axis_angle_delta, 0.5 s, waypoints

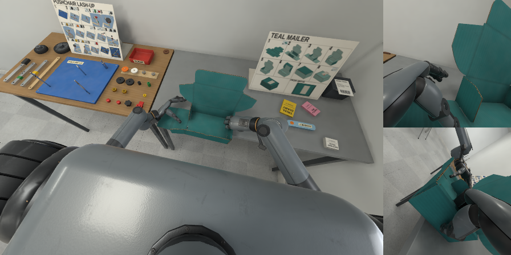R 427 -131 840, 34 10 -93, 3 99 12, 5, tips 17 35 123, 24 56 124, 6 57 125, -14 58 121. L 478 146 839, 21 -88 -43, -94 -6 -34, 96, tips 14 22 117, 29 -105 124, 6 -107 125, -18 -107 121. Base. Head 12 66. Camera 108 12 1455, 40 9 -91, 21 -98 0

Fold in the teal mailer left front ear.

right position: 0.0 0.0 -0.1; rotation: 0.48 0.44 -0.76 0.1; gripper: 0.0; thumb: 0.2 1.2 -0.4; index: 0.0 -0.6 -0.2; middle: 0.0 -0.4 -0.2; ring: 0.0 -0.1 0.0
left position: 0.7 4.4 0.7; rotation: 0.14 -0.92 -0.38 0.9; thumb: 0.2 -0.9 0.4; index: 0.0 -0.1 0.0; middle: 0.0 0.0 0.0; ring: 0.0 0.0 0.0
base: 0.0 0.0 0.0
